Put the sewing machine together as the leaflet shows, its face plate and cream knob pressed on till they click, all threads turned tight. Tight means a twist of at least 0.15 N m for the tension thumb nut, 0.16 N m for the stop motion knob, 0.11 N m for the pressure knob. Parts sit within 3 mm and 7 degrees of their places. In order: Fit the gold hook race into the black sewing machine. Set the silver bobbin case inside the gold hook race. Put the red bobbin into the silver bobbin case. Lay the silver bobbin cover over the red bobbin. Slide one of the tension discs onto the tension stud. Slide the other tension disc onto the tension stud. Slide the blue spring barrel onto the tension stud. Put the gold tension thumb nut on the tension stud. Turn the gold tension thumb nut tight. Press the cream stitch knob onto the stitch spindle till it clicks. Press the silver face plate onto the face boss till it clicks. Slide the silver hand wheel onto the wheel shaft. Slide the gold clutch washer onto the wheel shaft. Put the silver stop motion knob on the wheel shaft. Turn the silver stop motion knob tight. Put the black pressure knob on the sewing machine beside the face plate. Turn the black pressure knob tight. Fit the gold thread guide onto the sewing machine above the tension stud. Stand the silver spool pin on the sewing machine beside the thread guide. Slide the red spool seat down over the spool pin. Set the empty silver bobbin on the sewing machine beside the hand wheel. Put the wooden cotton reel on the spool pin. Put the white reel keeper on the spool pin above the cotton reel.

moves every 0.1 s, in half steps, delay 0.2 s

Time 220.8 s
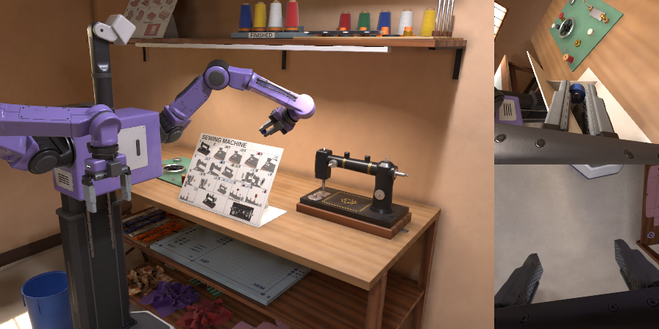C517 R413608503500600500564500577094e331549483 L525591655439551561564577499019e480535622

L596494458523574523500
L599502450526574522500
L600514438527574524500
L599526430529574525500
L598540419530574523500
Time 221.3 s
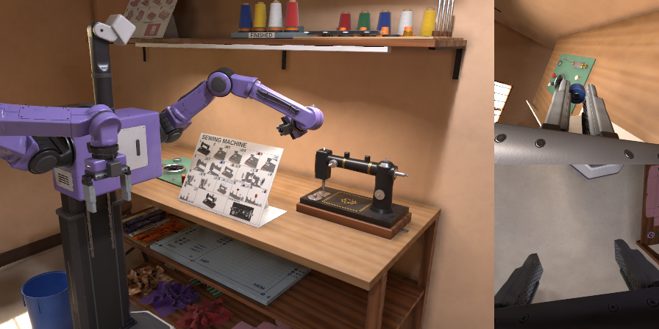C517 R413608503500600500564500577094e331549483 L543589647470532590546587484019e484541618

L594552411530574523500
L590570400530574523500
L584586393529574522500
L575604386527574524500e520574467
L565616386526572522500e517578468
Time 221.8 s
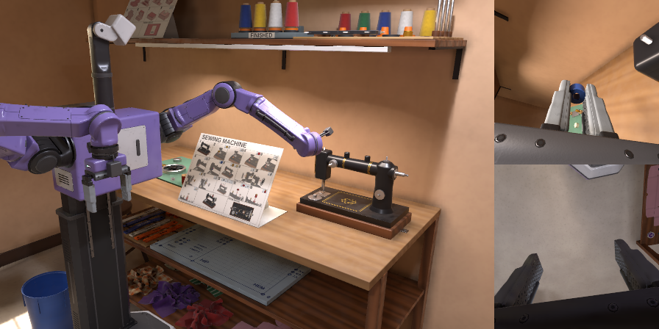C517 R413608503500600500564500577094e331549483 L562597631514511598523596486019e489553611

L552626389523568523500e513580467
L542630396520562520500e506582462
L529612414515550517500e504572468
L520588435511538511500
L510554460507524508500
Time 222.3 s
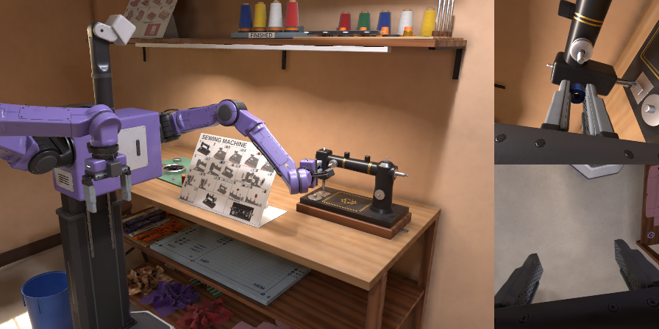C517 R413608503500600500564500577094e331549483 L573619609554501584504600496019e491569604

hold
hold
hold
hold
hold
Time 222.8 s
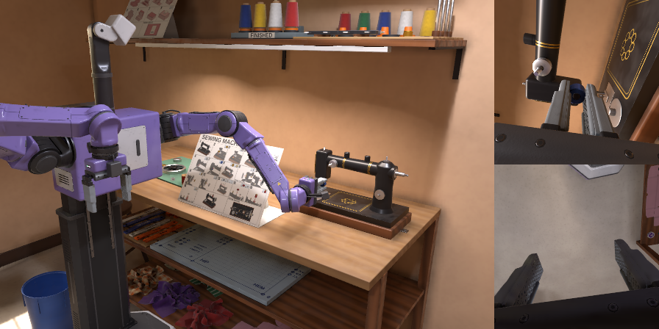C517 R413608503500600500564500577094e331549483 L575628603565500576500600500019e491573602

hold
hold
R500490500e500490500 L499492502e500492500
R500474500e500474500 L500476500e500476500
R500454500e500456500 L500454500e500456500
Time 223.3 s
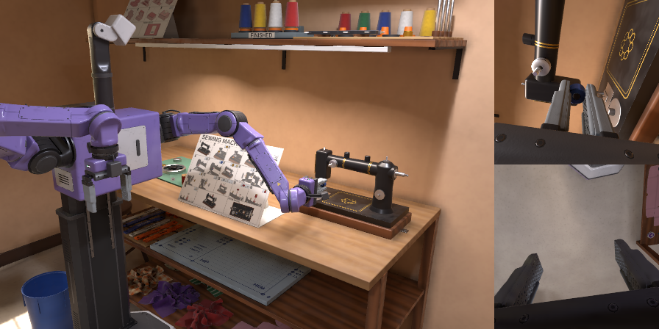C517 R413608503500600500564500577094e331549483 L575628603565500576500600500019e491573602

R499440502e499444502 L500438500e499442502
R499432502e498438503 L499430502e499434502
R499436502e499440502 L499436502e499438502
R500446500e500444500 L499446502e500446500
R500464500e501456496 L500464500e501462498
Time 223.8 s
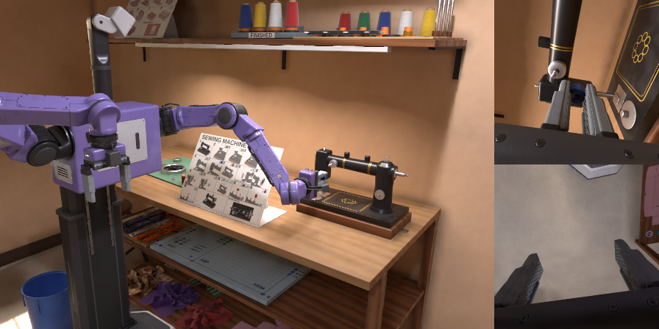C517 R413599503500600500564500577094e331539484 L575619603565500576500600500019e491562602

hold
hold
hold
hold
R500498500
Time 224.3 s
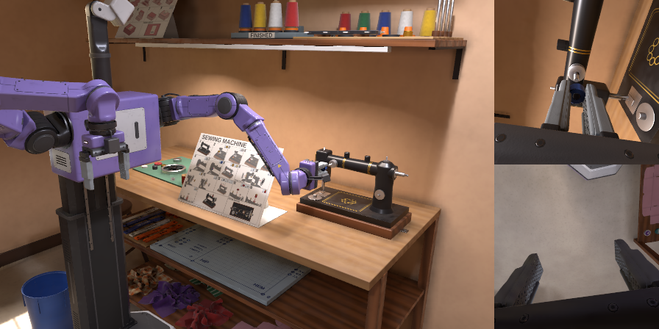C517 R413593503500600500564500577094e331533483 L575613603565500576500600500019e491558602

hold
hold
hold
hold
hold
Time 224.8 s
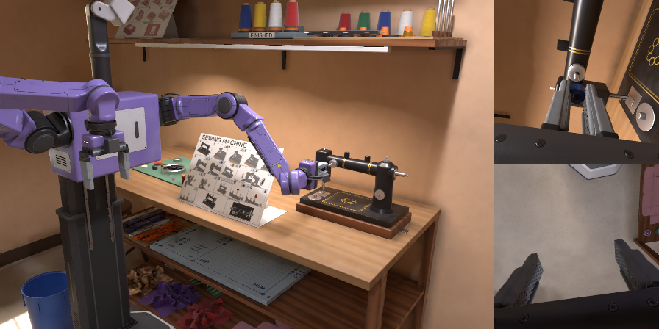C517 R413593503500600500564500577094e331533483 L575613603565500576500600500019e491558602

hold
L504498505
L510498510
L517498518500498500500
L520498523
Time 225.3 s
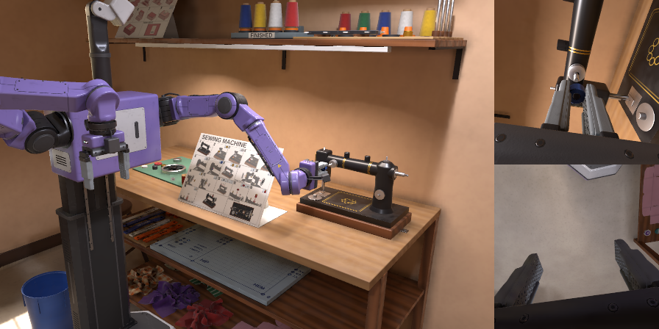C517 R413593503500600500564500577094e331533483 L575613603565500576500600500019e491558603

L519498522
L515498517
hold
L504498505
hold
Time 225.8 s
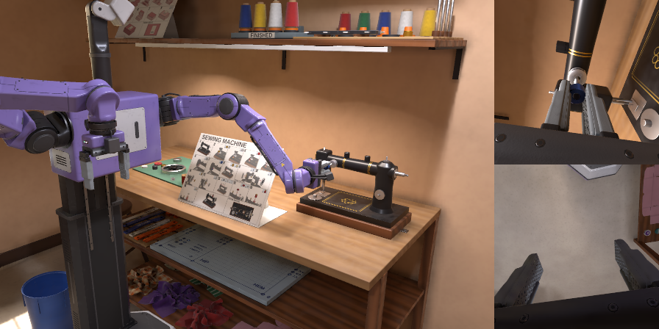C517 R413593503500600500564500577094e331533483 L579613607564500576500600500019e493559604

hold
hold
hold
hold
hold
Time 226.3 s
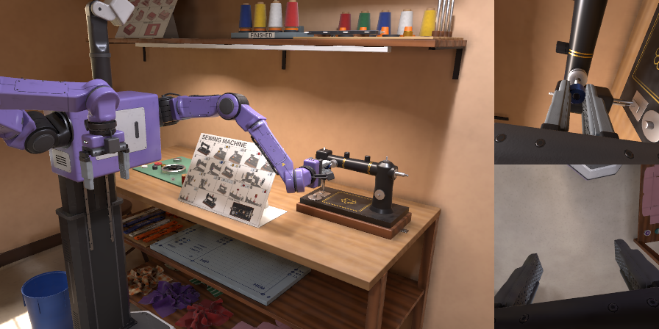C517 R413593503500600500564500577094e331533483 L579613607564500576500600500019e493558604

L500500500
L503500502
L504500505
L507500508
L507500508
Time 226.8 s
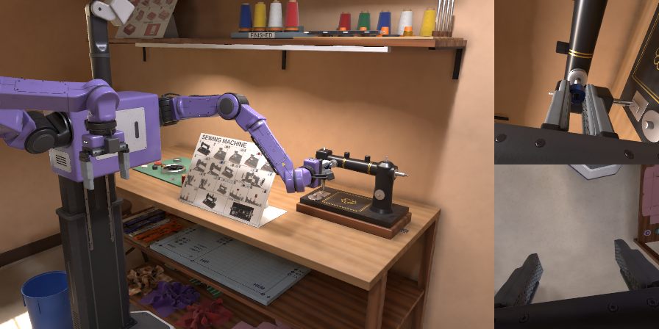C517 R413593503500600500564500577094e331533483 L579613607564500576500600500019e493559604

L507500508
L507500508
L507500508
L507500510
L509500512
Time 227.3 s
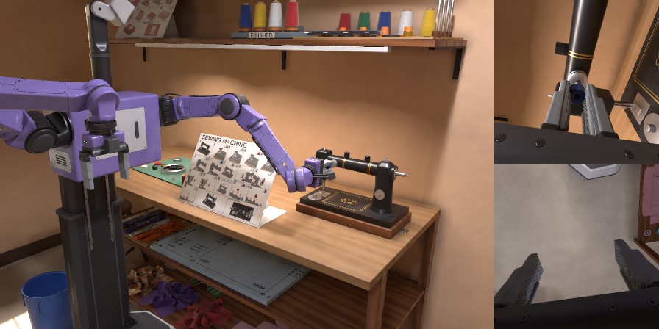C517 R413593503500600500564500577094e331533483 L580613609564500576500600500019e493559605

L510500513
L510500513
L510500513
L509500512
L509500512
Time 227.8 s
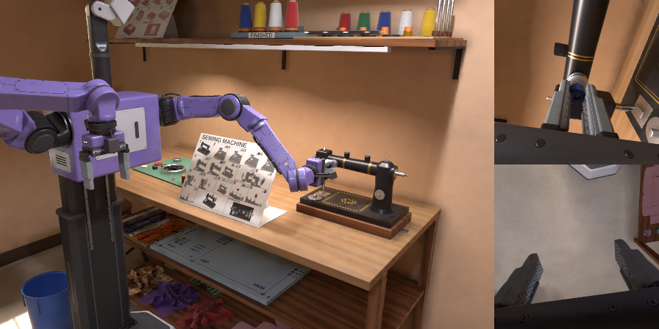C517 R413593503500600500564500577094e331533483 L582613611564500576500600500019e494559606

L509498512
L509498512
hold
hold
hold
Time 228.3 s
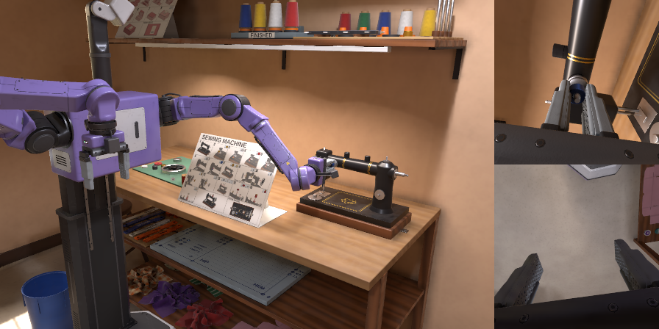C517 R413593503500600500564500577094e331533483 L584613613564500576500600500019e494560607

hold
L500500500501500498515
hold
L500500500
hold
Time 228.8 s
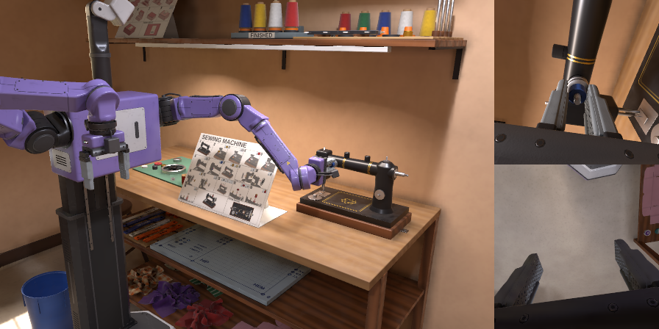C517 R413593503500600500564500577094e331533483 L584613613564500576500600500034e494560607

L498500496
L490500490
L478498476
L465494463e490484487
L454474457497500500500e489462489
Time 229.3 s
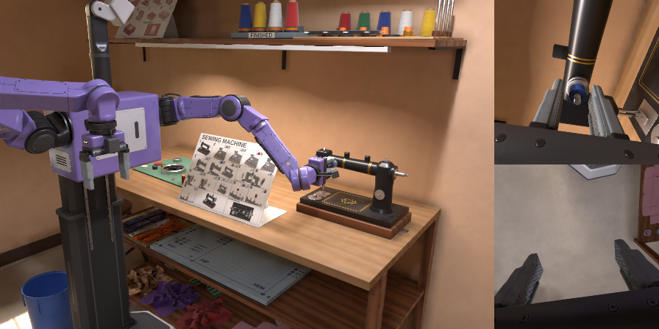C517 R413593503500600500564500577094e331533483 L583613613564499576500600501034e494560606

L451442462493496500500e484434498
L447402474487492497503e477400507
L444368487482488497500e467378520
L431356498476484495505e458368528
L418366505470478492500
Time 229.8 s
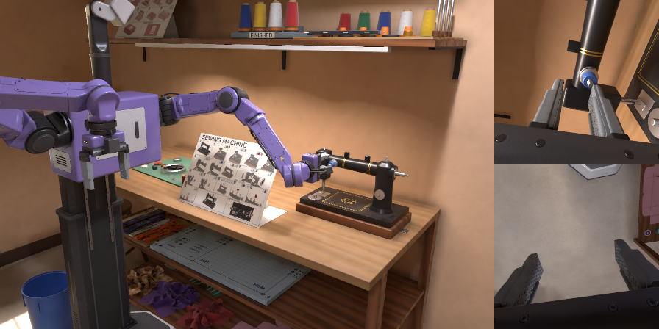C517 R413593503500600500564500577094e331533483 L575604606563502577501600496037e490546606

L409402521466470492500
L410452542465458490500
L426494577467446490500
L452518615473434492500
L473526640479428494500e524510534
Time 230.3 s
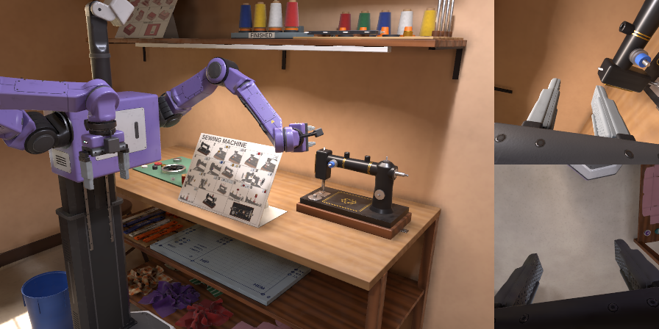C517 R412593503500600500564500577094e331534483 L558584611547518587510596475042e482527611

L481528657484422495500e537524541
L473528656488420496500e538530542
L460528651491420495500
L445528637494420495500
L434528626496420495500
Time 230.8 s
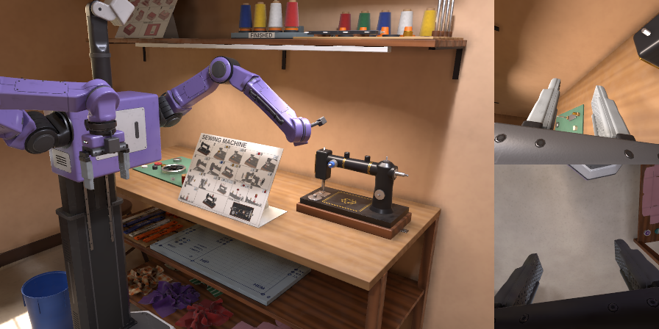C517 R413593503500600500564500577094e331533483 L553588636506527596525593473042e488530618

L422528614498420496500
L412530604501420496500
L407530592504420495500
L401528580506420495500
L396526566510420497500
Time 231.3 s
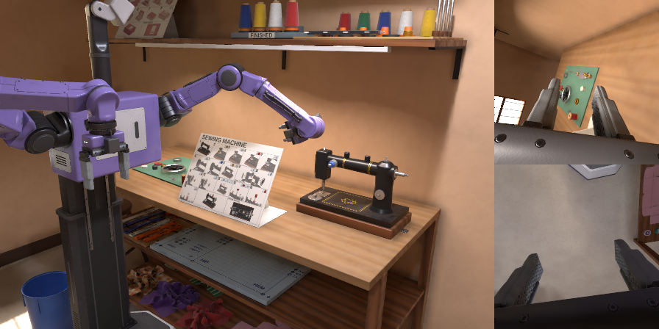C517 R413593503500600500564500577094e331533483 L539594660457529585539591488042e492536623

L393526554512420497500
L393526544514422498500
L394524537517422498500
L394524527520424500500
L396524521522424501500
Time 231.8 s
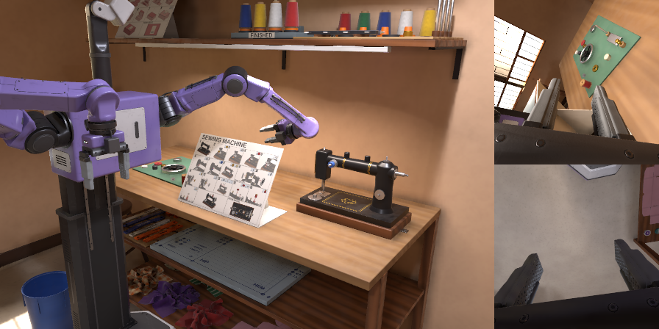C517 R413593503500600500564500577094e331533483 L519600672419526553540590517042e495540627

L397524512523424503500
L401522507525424504500
L406522504529424505500
L410524502531426506500
L414526500532426507500
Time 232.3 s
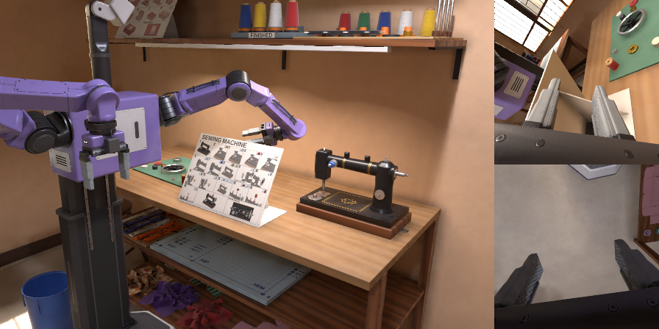C517 R413593503500600500564500577094e331533483 L497605676402520506520585550042e497544631

L418526498534428508500
L423526499535428510500
L427528500537430511500
L432530503539430512500
L435532506539432515500e501518551
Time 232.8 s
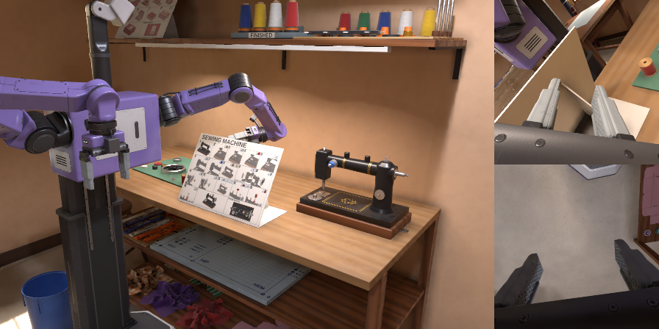C517 R413593503500600500564500577094e331533483 L482610676409518463486570570042e498547640

L439536511539434515500
L441536515541434516500
L443538522543436516500
L442540529545436517500
L442542536545438517500e495532556
